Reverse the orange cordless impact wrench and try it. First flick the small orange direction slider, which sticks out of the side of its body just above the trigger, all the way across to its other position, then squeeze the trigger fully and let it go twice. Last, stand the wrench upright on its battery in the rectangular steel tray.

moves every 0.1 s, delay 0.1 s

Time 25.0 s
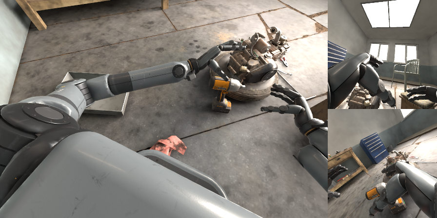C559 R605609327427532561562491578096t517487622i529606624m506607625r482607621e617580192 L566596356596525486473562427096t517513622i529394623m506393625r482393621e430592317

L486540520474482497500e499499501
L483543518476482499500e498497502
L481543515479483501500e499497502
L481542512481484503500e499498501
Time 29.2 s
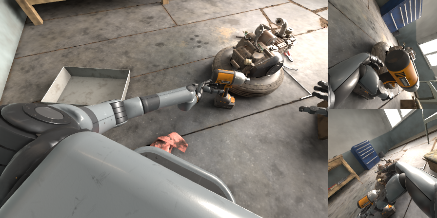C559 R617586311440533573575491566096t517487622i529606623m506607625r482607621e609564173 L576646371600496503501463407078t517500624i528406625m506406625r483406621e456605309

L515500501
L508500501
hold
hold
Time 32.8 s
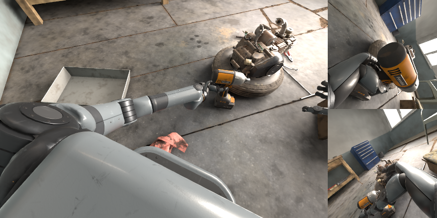C559 R617585311440533573575491566096t517487622i529606623m506607625r482607621e609563173 L581646372600496502501463407043t517480623i526424625m506416625r484410621e462604309

Lt500511501i501489500m500492500r499492500
Lt500510501i501491500m500495500r500495500
Lm500499500r500499500
Lt500504500r500502500
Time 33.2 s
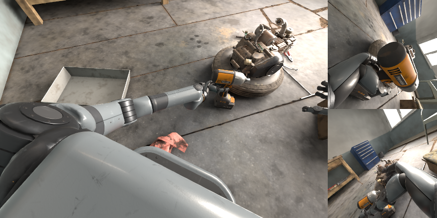C559 R617585311440533573575491566096t517487622i529606623m506607625r482607621e609563173 L581646372600496502501463407061t516490624i527414625m506410625r483403621e462604309

L501500500500497500500t500508500i501494500m500496500r500496500
L501500499500494501500t500509500i501492500r499494500
L502501498501490502500r500496500
L502501500502486502500r500501500
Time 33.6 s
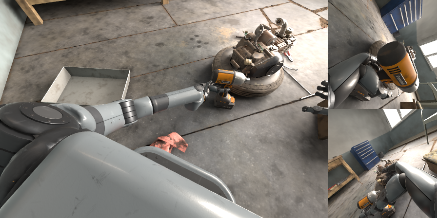C559 R617585311440533573575491566096t517487622i529606623m506607625r482607621e609563173 L581646372600498508507463407074t516498624i528408625m506407625r483400621e463605308

L502502500502484502500r500504500
L502502500502484502500r500504500
L503502499502484503500r500504500
L504501499501483503500r500503500
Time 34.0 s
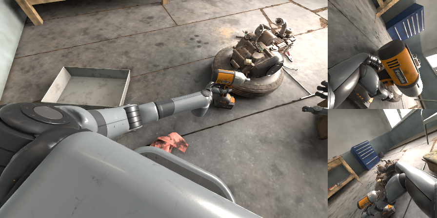C559 R617585311440533573575491566096t517487622i529606623m506607625r482607621e609563173 L582647373595500530529467410078t516500624i528406625m506406625r483403621e470607302

L506500499501483504500
L507499499500484505500e531490495
L507499499500484505500e534484500
L507499500500484505500e539478499
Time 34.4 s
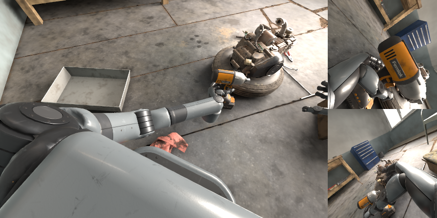C559 R617585311440533573575491566096t517487622i529606623m506607625r482607621e609563173 L584647373585506553552471420078t516501624i528406625m506406625r483406621e483603299

L507499499500485505500e541474497
L506498499499488504500e543471495
L503499500499492503500e530477494
hold
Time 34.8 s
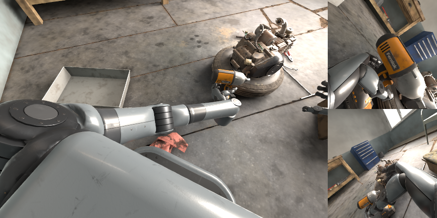C559 R617585311440533573575491566096t517487622i529606623m506607625r482607621e609563173 L586646374573511568568475431078t516501624i528406625m506406625r483406621e499592297

hold
L501500500500500500500
hold
hold
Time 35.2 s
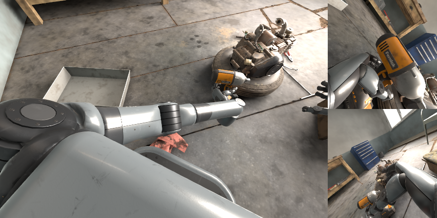C559 R617585311440533573575491566096t517487622i529606623m506607625r482607621e609563173 L586647374571511569569475432078t516501624i528406625m506406625r483406621e500592297

L501499499499501500500
L503499499499502500500t500498500i500501500m500502500r500503500
L502500499t500493500i499507500m500508500r501508500
Lt500489500i499510500m500511500r501512500
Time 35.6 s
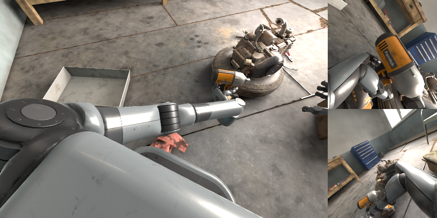C559 R617585311440533573575491566096t517487622i529606623m506607625r482607621e609563173 L587647373572512568568475432076t516500624i528407625m506407625r483407621e499593297

Lt500489500i499510500m500511500r501512500
Lt500490500i499510500m500512500r500499500
Lt500490500i499511500m500513500
Lt500491500i499511500m500513500
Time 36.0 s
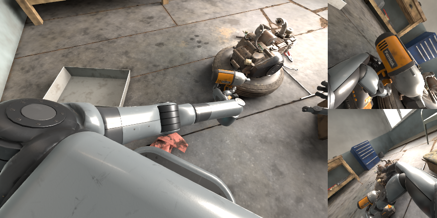C559 R617585311440533573575491566096t517487622i529606623m506607625r482607621e609563173 L587647373572512568568475431050t516487624i527420625m506421625r484414621e499593297

Lt500491500i499513500m500499499r500499500
Lt501496499i500504499m500504498r500501500
Lt502481496i499510497m500508496r500503500
R500500500 Lt503468491i499518495m500514496r500505500
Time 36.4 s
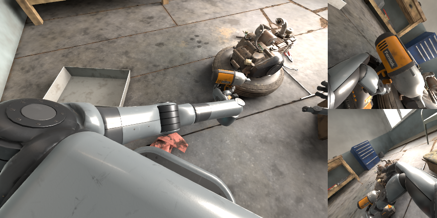C559 R617585311440533573575491566096t517487622i529606623m506607625r482607621e609563173 L587647373573512568568475431043t516483624i526425625m506423625r484412621e499593298

Lt504466490i498519495m500515496r500505500
Lt504470490i498521494m500518495r500505500
Li498521494m500518495r500506500
Lt503478494i499515497m500514497r500504500
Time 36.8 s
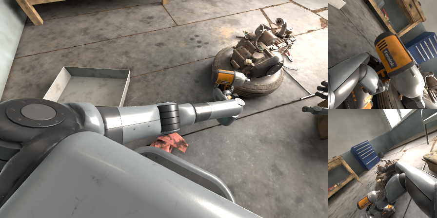C559 R617585311440533573575491566096t517487622i529606623m506607625r482607621e609564173 L587647374573512568568475431030t516475622i526431623m506426625r484416621e499593297

Lt501492498i500504499m500504499r500501500
Lt500500499i500498501m500498500r500498500
Lt500501499i500498500m500497499r500497500
Li500499500m500498499r500497500
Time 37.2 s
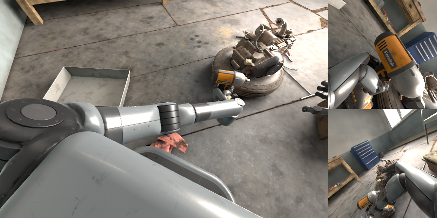C559 R617585311440533573575491566096t517487622i529606623m506607625r482607621e609564173 L587647373573512567568475431036t516478623i526427624m506424625r484415621e499593297

Lt501499500i500499500m500498500r500497500
L500500499t501503501i500496500m500495500r499494500
R500500500 Lt501512501i501489500m500489499r499489500
Lt502514501i501487500m500488499r499491500
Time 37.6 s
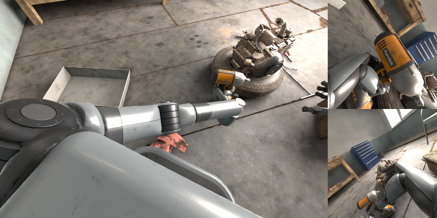C559 R617585311440533573575491566096t517487622i529606623m506607625r482607621e609564173 L587647373573512568568475431048t516484623i527421624m506417625r483407621e499592297

Li501489500m500493499r500496500
L500500500t500504500i500497500m500500501r500502500
Lm500503500r500504500
Li500502500r500504500
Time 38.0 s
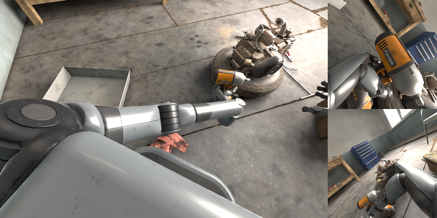C559 R617585311440533573575491566096t517487622i529606623m506607625r482607621e609563173 L587647373573512568568475431066t517494624i527411624m506411625r483404621e499592297

Lt500498500i500504501m500502500r500501500
Lt500493500i499509500m500507500r500505500
Lt500489500i499513500m500512500r501511500
L500500500t500489500i499512500m500512500
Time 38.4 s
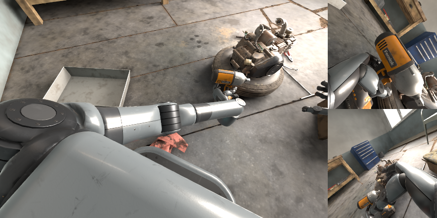C559 R617585311440533573575491566096t517487622i529606623m506607625r482607621e609563173 L587647373572512568568475432052t517488624i527420625m506418625r484411621e499592297

Lt500490500i499512500m500501500r501511500
R499499500 Lt500499500i500499500m500501500r500500499
Lt501489498i500505499m500504499r500501499
L501499499t502474494i499513497m500510498r500503499
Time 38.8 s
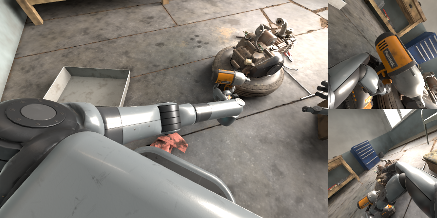C559 R617585311440533573575491566096t517487622i529606623m506607625r482607621e609563173 L587647373573512568568475431044t516483624i526424625m506421625r484414621e499592297

Lt504465489i498521495m500513497r500506500
Lt503470490r500507500
L501499498t503478493i499516496m500511497
Lt501494499i500504500m500503500r500501500
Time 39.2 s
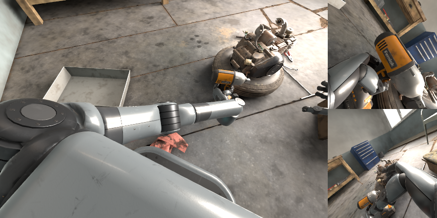C559 R617585311440533573575491566096t517487622i529606623m506607625r482607621e609563173 L587647374573512568568475431031t516475622i526430623m506425625r484416621e499593297

R500500500 Lt500502500i500498500m500498500r500499500
Lt500502500i500497500m500497500r500498500
Lt500501500i500498500m500497500r500497500
Lt501500500i500499500m500498500r500497500
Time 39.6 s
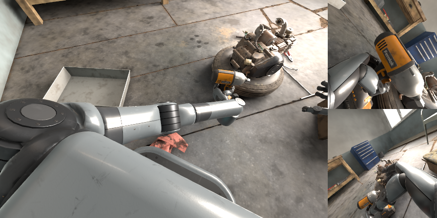C559 R617585311440533573575491566096t517487622i529606623m506607625r482607621e609564173 L587647373573512568568475431041t515480623i526425624m506421625r484413621e499592297

Lt501504500i500495500m500495499r500495500
L500500499t502512500i501488500m500489499r499489500
R500500500 Lt502515500i501486500m500487499r499491500
Lt501511500i501491500m500494500r500496500
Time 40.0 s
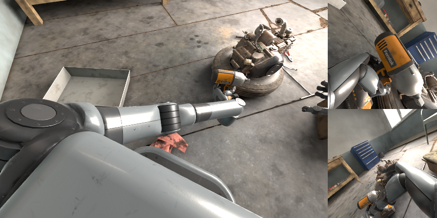C559 R617585311440533573575491566096t517487622i529606623m506607625r482607621e609564173 L587647373573512568568475431062t517490623i527414624m506411624r483403621e499592297

Lt500504500i500498500m500501500r500502500
Lr500504500
Lr500504500
Lr500504500
Li500501500r500505500
Lr500505500
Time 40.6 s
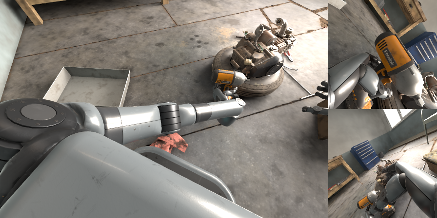C559 R617585311440533573575491566096t517487622i529606623m506607625r482607621e609563173 L587647373573512568568475431066t517495623i527412624m506411624r484410621e499592297

hold
R500499500 L500500500500501500500
L501503500501505502500e495501507
L503506500503509504500
L503507502505511505500e493500509
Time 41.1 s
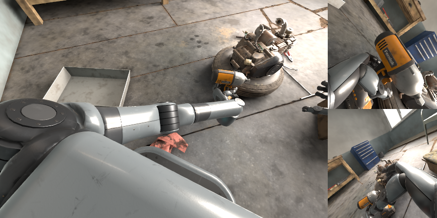C559 R617585311440533573575491566096t517487622i529606623m506607625r482607621e609563173 L587648373575513564565477428066t517495623i527412624m506411624r484412621e497593299

L504508502505513505500e493500510
L504508502505513506500e493500508
L503507501504511505500
L502505500502507503500
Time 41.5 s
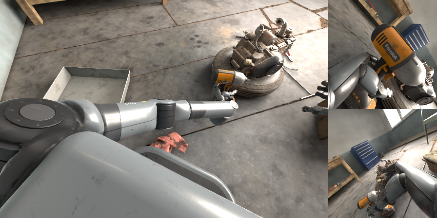C559 R617585311440533573575491566096t517487622i529606623m506607625r482607621e609563173 L590651373585515551552488416066t517495623i527412624m506411624r484412621e495593302

hold
L500500500
Lt500496500i500504500m500503500r500503500
Lt500493500i499506500m500505500r500505500
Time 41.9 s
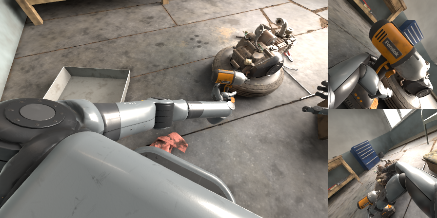C559 R617585311440533573575491566096t517487622i529606623m506607625r482607621e609563173 L590652373587515547549489414066t517495623i527412624m506411624r484412621e494593303

Li499506500m500505500
Lt500494500i499506500m500505500r500505500
Lt500495500i499505500m500505500r500505500
Li499505500m500505500r500505500
